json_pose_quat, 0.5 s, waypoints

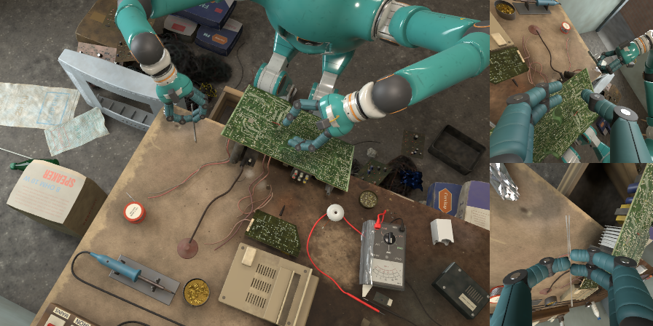R 609 -151 793, 11 45 -89, -63 72 29, 0, tips 0 -9 129, 12 6 130, -12 5 130. L 605 109 924, 28 -67 -69, -58 -69 43, 28, tips 0 23 146, 12 -22 147, -12 -22 147. Camera 1040 192 1766, -35 -16 -92, -41 91 -1
{"right": {"position": [0.609, -0.151, 0.793], "rotation": [0.127, -0.313, 0.919, 0.202], "gripper": 0.000, "thumb": [0.000, -0.009, 0.129], "index": [0.012, 0.006, 0.130], "middle": [-0.012, 0.005, 0.130]}, "left": {"position": [0.605, 0.109, 0.924], "rotation": [0.312, 0.886, -0.244, 0.241], "gripper": 0.028, "thumb": [0.000, 0.023, 0.146], "index": [0.012, -0.022, 0.147], "middle": [-0.012, -0.022, 0.147]}}

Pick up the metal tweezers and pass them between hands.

{"right": {"position": [0.608, -0.151, 0.818], "rotation": [0.214, -0.351, 0.848, 0.335], "thumb": [0.000, -0.006, 0.127], "index": [0.012, 0.003, 0.128], "middle": [-0.012, 0.000, 0.128]}, "left": {"position": [0.601, 0.110, 0.925], "rotation": [0.316, 0.884, -0.243, 0.244], "thumb": [0.000, 0.024, 0.146], "index": [0.012, -0.022, 0.146], "middle": [-0.012, -0.022, 0.146]}}
